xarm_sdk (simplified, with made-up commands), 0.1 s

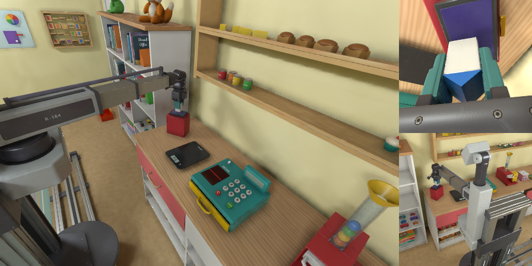R 765 171 928, 0 0 -100, 85 52 0, 34. Base. Camera 204 -747 1457, 52 64 -56, 80 -59 7
arm.set_servo_cartesian([765.2, 171.4, 927.8, -179.8, 0.1, 121.3])
arm.set_gripper_position(304)
base.move(0.0, 0.0, 0.0)

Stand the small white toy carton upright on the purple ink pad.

arm.set_servo_cartesian([767.5, 181.5, 927.8, -179.9, -0.2, 122.4])
arm.set_gripper_position(289)
base.move(0.0, -0.2, 0.0)
